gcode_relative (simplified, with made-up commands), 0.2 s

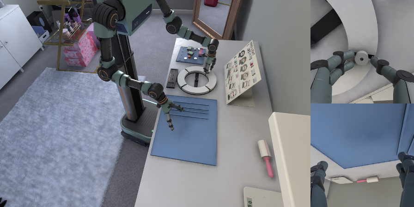R 470 -290 137, 55 0 -83, 0 100 0, 126, tips 0 -75 146, 12 74 147, -12 74 147. L 496 310 47, 1 0 -100, 36 93 0, 30, tips 0 24 146, 12 -23 147, -12 -23 147. Base. Camera 736 -923 1121, -35 54 -77, 89 46 -8

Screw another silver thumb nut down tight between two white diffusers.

T2 G91 G1 X-0.6 Y0.8 Z15.9 A0.0 B0.0 C0.4 S29.6
